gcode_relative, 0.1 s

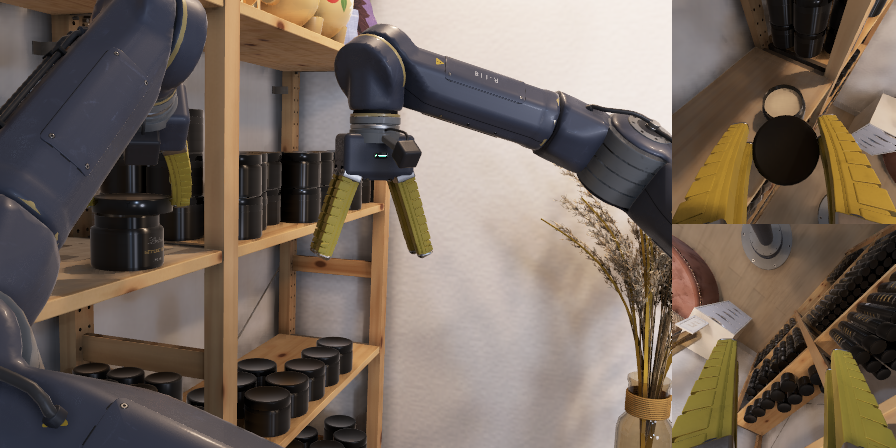R 585 0 1412, 0 0 -100, 41 91 0, 104. L 687 275 1495, 73 -24 -64, -31 -95 0, 82. Camera -64 588 1559, 77 -63 -12, -63 -78 2

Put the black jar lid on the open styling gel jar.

T1 G91 G1 X0.0 Y0.0 Z0.0 A0.0 B0.0 C0.0 S104.0
T2 G91 G1 X15.0 Y-5.1 Z-0.2 A0.0 B0.0 C0.0 S65.1
